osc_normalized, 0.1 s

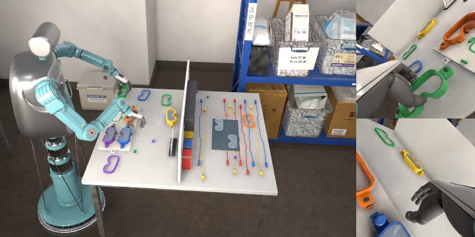R 504 -66 58, -5 0 -100, 99 -9 -5, 30, tips 16 24 124, 21 69 126, 4 69 125. L 505 371 56, 0 0 -100, -93 36 0, 41, tips 15 -18 124, 21 -74 125, 4 -74 125. Base. Camera 195 -1877 1483, 24 76 -60, 95 -30 1

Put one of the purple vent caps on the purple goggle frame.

[0.090, -0.135, -0.006, -0.003, -0.011, 0.036, 0.38, 0.000, 0.000, 0.000, 0.000, 0.000, 0.000, 0.000, 0.000, 0.000, -0.059, -0.153, 0.010, 0.000, 0.000, 0.000, 0.46, 0.000, 0.000, 0.000, 0.000, 0.000, 0.000, 0.000, 0.000, 0.000, 0.000, 0.000, 0.000]
